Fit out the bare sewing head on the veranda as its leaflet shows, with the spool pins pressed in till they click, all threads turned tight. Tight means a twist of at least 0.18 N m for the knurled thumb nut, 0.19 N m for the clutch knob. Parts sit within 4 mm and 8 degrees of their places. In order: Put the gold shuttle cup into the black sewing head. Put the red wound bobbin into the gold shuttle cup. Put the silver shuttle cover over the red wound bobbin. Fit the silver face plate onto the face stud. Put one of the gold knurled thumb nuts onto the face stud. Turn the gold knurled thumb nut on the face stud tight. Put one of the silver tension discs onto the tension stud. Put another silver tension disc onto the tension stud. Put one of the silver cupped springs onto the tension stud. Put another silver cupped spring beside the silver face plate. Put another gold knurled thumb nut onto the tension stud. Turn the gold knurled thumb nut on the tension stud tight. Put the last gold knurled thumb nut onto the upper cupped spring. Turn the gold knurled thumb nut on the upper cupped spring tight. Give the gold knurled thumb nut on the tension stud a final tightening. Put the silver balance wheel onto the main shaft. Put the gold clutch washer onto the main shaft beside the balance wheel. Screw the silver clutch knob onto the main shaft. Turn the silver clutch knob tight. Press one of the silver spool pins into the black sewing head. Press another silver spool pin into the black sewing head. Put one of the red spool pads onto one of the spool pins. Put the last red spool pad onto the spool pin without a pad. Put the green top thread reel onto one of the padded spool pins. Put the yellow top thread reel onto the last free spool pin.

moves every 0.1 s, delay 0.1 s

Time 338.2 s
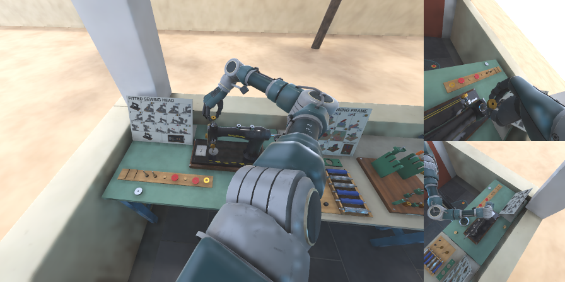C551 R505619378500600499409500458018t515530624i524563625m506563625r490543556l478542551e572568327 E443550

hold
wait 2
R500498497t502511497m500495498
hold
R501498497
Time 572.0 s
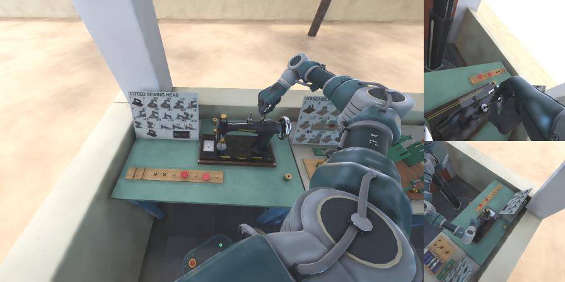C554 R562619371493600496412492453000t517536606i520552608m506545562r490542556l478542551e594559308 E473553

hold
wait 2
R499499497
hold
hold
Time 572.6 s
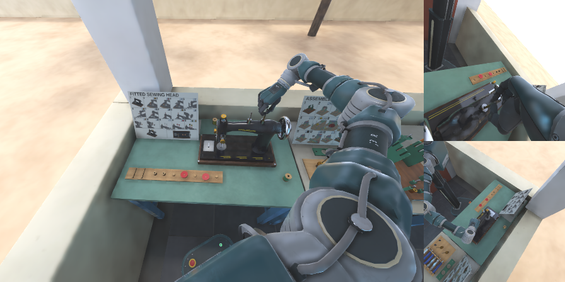C554 R562620371493600496412492453000t517536606i520552608m506545562r490542556l478542551e594559308 E473553

hold
R499500498501500503500
R499500498502500506500
R500500498503500507500t502505498i500494496r500501499
R500500498503500506500
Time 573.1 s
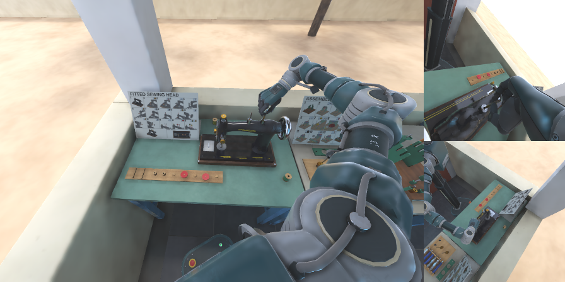C554 R562620371487599498413487453000t518536606i519552608m506545562r490542556l478542551e595560307 E473553

R499501498502500504500
hold
hold
hold
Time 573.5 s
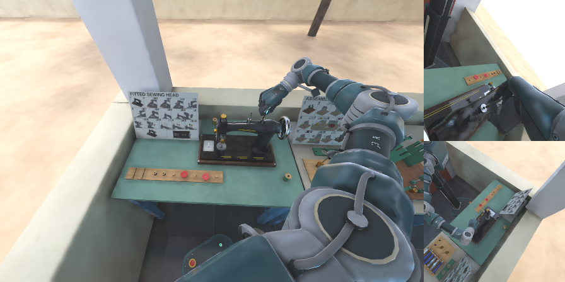C554 R562620371483599500413485453000t518536606i519552608m506545562r490543555l478542551e596560307 E473553

R499500498499500496500
R499500498498500492500
R498501498497500492500
R498501498498500493500
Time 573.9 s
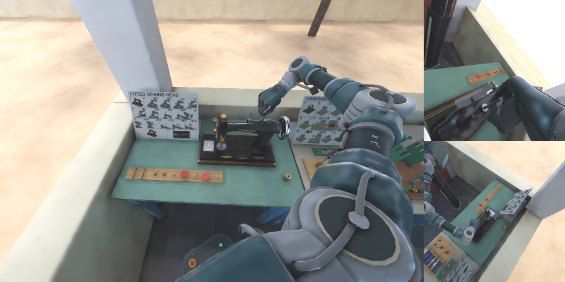C554 R562621371490599498412490453000t518536606i519552608m506545562r490543555l478542551e595560307 E473553

R499502498
R500503498
R500504498
R499503498
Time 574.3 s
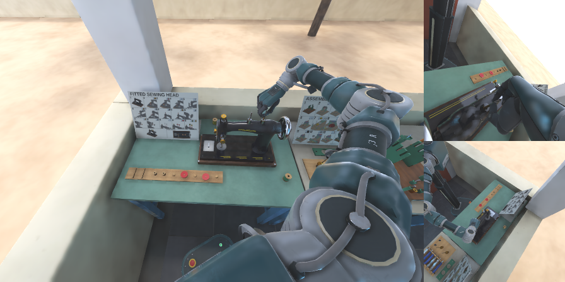C554 R562622371495600496412494453000t518536606i519552608m506545562r490543555l478542551e594560308 E473553

hold
hold
hold
R500501498t501509497i502492495m500500501r500500501l500500501
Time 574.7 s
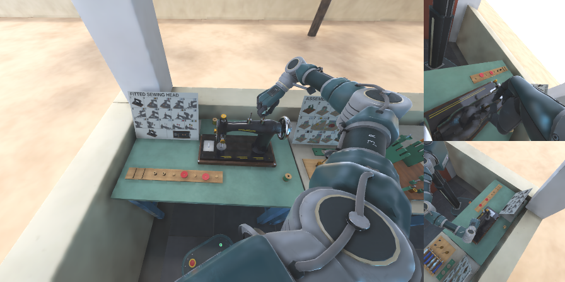C554 R562623371494600497412494453000t518536606i519552608m506545562r490543555l478542551e594560308 E473553

R500502498t502513494i503488492
R500504498
R499506499l501500500
R499508499r500500499
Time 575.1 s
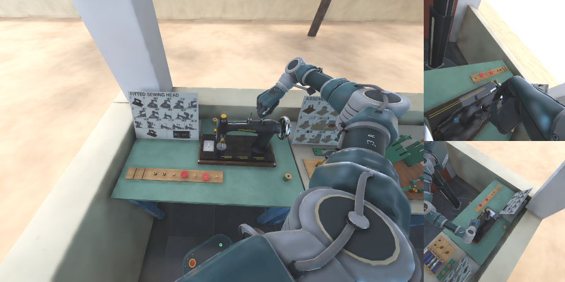C554 R562624371494600497412493453000t518536606i519552608m506545563r490543557l478542552e594560309 E473553

R499509498
R500510498
R500510498
R500508498
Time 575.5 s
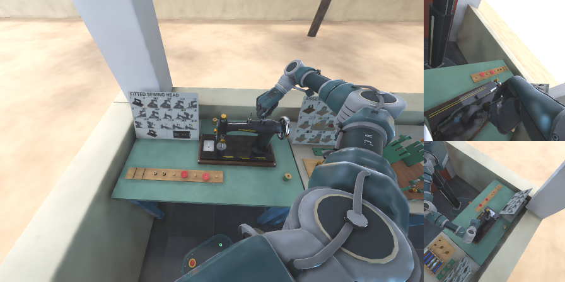C554 R562626372494600497412493453000t518536606i519552607m506545563r490543556l478542551e593561310 E473553

R500506498
hold
hold
R500502497t500506498i501494497
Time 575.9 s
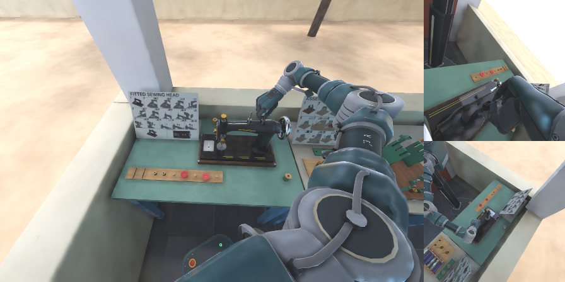C554 R562626372494600497412493453000t518536606i519552607m506545563r490543556l478542551e593562310 E473553

R500500497t500499500i500500501
R500499498i500501500
R500498498t500498500i500502500
Rt500498500i500502500
